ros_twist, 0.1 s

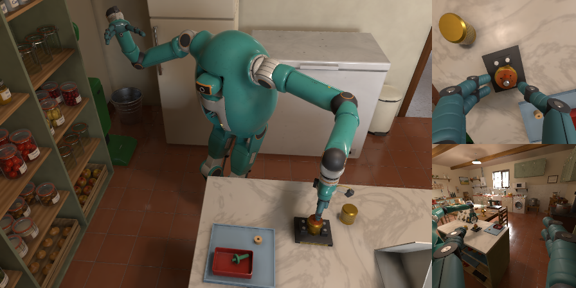R 383 -231 514, 34 94 -7, 94 -34 1, 126, tips 0 -75 146, 12 74 147, -12 74 147. L 247 697 123, -1 0 -100, 94 35 -1, 46, tips 0 32 145, 12 -30 147, -12 -31 146. Base. Camera 1023 1030 1047, -52 -58 -63, -74 68 -2

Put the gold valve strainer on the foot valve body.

right_twist: {linear: {x: 0.000, y: 0.000, z: 0.000}, angular: {x: 0.00, y: 0.00, z: 0.00}}
right_gripper: {position: 0.126}
right_thumb: {thumb_x: 0.000, thumb_y: 0.000, thumb_z: 0.000}
right_index: {index_x: 0.000, index_y: 0.000, index_z: 0.000}
right_middle: {middle_x: 0.000, middle_y: 0.000, middle_z: 0.000}
left_twist: {linear: {x: -0.183, y: 0.069, z: -0.005}, angular: {x: 0.01, y: 0.00, z: 1.38}}
left_gripper: {position: 0.068}
left_thumb: {thumb_x: 0.000, thumb_y: 0.000, thumb_z: 0.000}
left_index: {index_x: 0.000, index_y: 0.000, index_z: 0.000}
left_middle: {middle_x: 0.000, middle_y: 0.000, middle_z: 0.000}
cmd_vel: {linear: {x: 0.000, y: 0.000}, angular: {z: 0.00}}
